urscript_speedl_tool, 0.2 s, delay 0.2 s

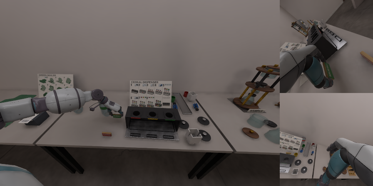R 463 -92 278, 0 100 0, 39 0 92, 119, tips 21 -14 152, 30 130 154, 6 130 155. L -198 607 563, 2 98 21, -100 0 9, 43, tips 22 -14 153, 21 -99 154, 9 -56 78. Base. Camera 684, 0 56 83, 100 0 0

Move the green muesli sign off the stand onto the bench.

speedl(in_tool([0.000, 0.000, 0.000, 0.00, 0.00, 0.00]), a=5) # right
rq_move(0) # right
set_thumb([0.000, 0.000, 0.000]) # right
set_index([0.000, 0.000, 0.000]) # right
set_middle([0.000, 0.000, 0.000]) # right
speedl(in_tool([0.004, -0.001, 0.003, 0.00, 0.00, 0.00]), a=5) # left
rq_move(195) # left
set_thumb([0.000, 0.000, 0.000]) # left
set_index([0.000, 0.000, 0.000]) # left
set_middle([0.000, 0.000, 0.000]) # left
set_base([0.000, 0.000, 0.00])
